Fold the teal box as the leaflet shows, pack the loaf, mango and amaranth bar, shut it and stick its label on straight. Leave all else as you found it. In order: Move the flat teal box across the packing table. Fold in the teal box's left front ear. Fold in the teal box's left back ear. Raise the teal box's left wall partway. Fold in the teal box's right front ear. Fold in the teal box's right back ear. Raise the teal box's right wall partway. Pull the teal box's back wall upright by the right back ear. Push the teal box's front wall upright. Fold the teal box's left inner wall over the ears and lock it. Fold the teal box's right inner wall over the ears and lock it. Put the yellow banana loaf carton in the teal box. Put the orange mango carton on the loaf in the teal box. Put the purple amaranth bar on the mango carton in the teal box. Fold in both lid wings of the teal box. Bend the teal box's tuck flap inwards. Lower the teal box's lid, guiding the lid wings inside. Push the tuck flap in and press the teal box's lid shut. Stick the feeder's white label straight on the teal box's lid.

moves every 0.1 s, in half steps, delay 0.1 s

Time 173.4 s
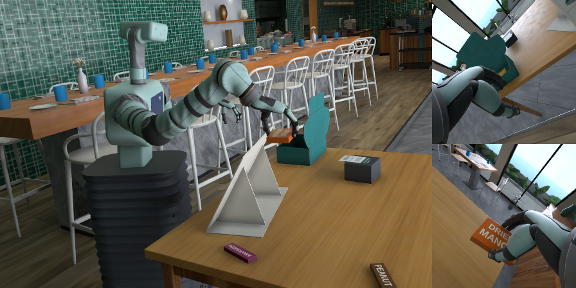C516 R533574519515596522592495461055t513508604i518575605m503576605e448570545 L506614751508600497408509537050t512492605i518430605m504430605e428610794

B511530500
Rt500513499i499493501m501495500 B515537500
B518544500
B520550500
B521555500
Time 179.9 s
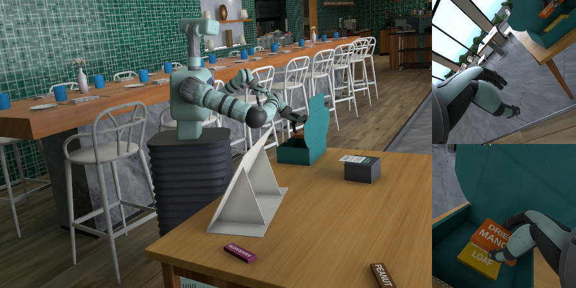C516 R589634741518597519584495446055t512508604i517576606m504576605e529596678 L558614846508600497408509537050t512492605i518430605m504430605e479610889

R500534498
R498570499e489526507
R497574497e487526507
R497560497e489524507
R496546499e492518508
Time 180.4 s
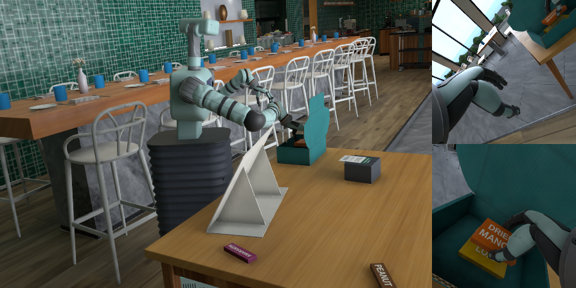C516 R589646741518597519584495445055t512508604i517576606m504576605e527601679 L558614846508600497408509537050t512492605i518430605m504430605e479610889

R498532499t501510500i500495500m500496500
R498514499t500503500i500498500m500499500
Rt500499500i500501500m500501500
Rt500499500i500501500m500501500
Rt500499500i500502500m500502500
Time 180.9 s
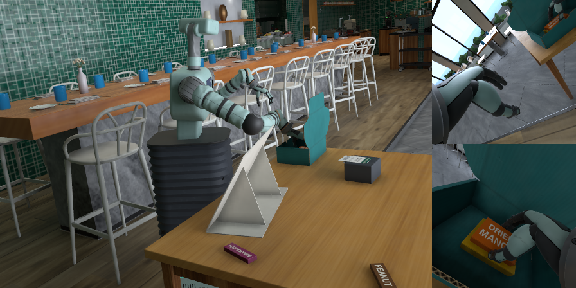C516 R589654741518597519584495446058t512506604i517577606m504577605e526604680 L558614846508600497408509537050t512492605i518430605m504430605e479610888

Rt500498500i500503500m500503500
Rt500493500i500506500m500505500
Rt500491500i500506500
Ri500503500m500502500
Rt501497500i500499500
Ri500497500
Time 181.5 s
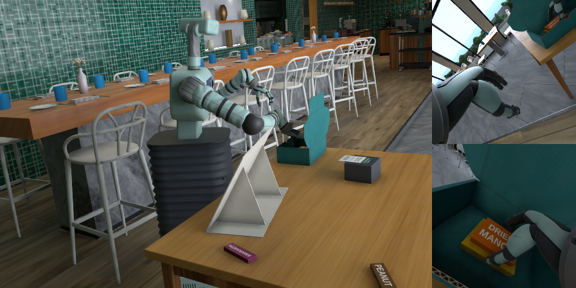C516 R589654741518597519584495446073t512497605i518584606m504582605e526604680 L558614846508600497408509537050t512492605i518430605m504430605e479610888

hold
hold
R498466499
R498430499
R498408499e516464490
R498406499e518460491
